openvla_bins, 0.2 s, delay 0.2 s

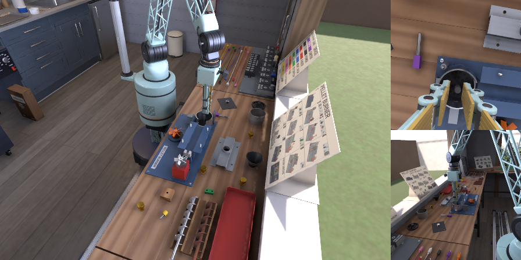R 57 -115 1179, -3 75 66, -30 63 -72, 25. Base. Camera 823, 3 -75 -66

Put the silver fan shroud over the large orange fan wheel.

162 124 134 128 128 128 36 128 128 128
